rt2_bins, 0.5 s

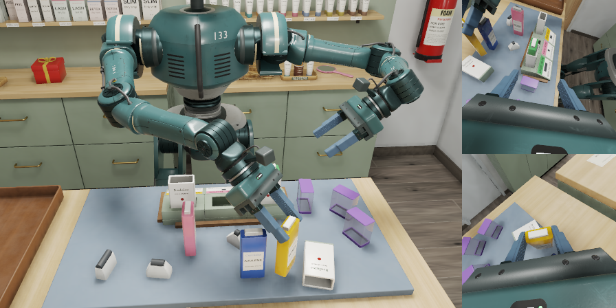R 655 161 155, 43 61 -66, 82 -57 0, 50. L 418 289 195, 4 -79 -61, -100 -5 0, 80. Base. Camera 1181 24 640, -85 5 -52, 6 100 0

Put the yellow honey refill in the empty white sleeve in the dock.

0 130 128 217 128 128 114 146 128 128 128 128 128 128 70 128 128 128
